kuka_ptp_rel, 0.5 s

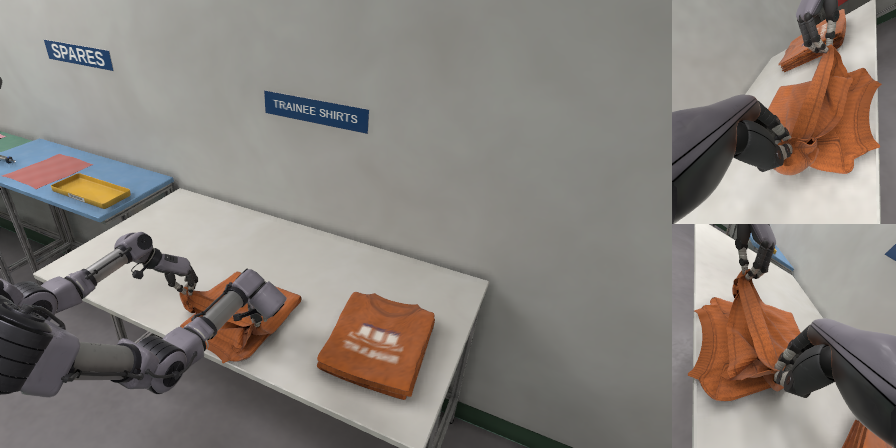R joints 36 -2 57 33 -66 -56, 649 -145 911, 7 9 -99, 63 76 12, 0, tips 15 41 123, 21 56 125, 5 57 125, -11 51 122, -29 52 110. L joints 32 -5 63 28 -64 -49, 643 131 910, 8 -9 -99, -70 70 -12, 0, tips 16 -47 121, 22 -60 127, 5 -57 126, -11 -50 122, -29 -52 109. Torso joints 578. Base. Camera -139 -841 1900, 74 41 -53, 50 -87 2

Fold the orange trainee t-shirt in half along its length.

R: PTP_REL {A1 1.28, A2 -0.49, A3 -0.77, A4 -2.76, A5 -0.68, A6 2.67}
L: PTP_REL {A1 0.90, A2 -0.52, A3 -0.13, A4 -3.21, A5 -0.75, A6 2.79}
